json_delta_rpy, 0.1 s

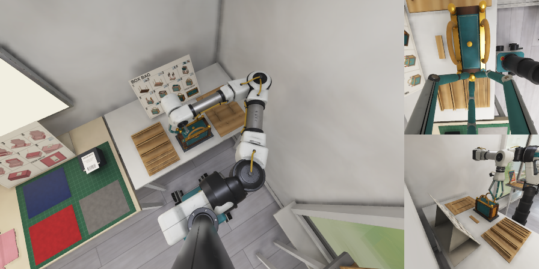R 421 -113 197, 1 0 -100, -83 55 -1, 14, tips 0 -12 199, 13 7 199, -11 7 199. Base. Camera 33 -36 1115, 31 -18 -93, -50 -87 0

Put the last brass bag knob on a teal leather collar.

{"arm": {"position": {"x": -5.5, "y": 4.9, "z": -5.4}, "rotation": {"roll": 0.0, "pitch": 0.0, "yaw": 0.5}, "grip": 0.00}}
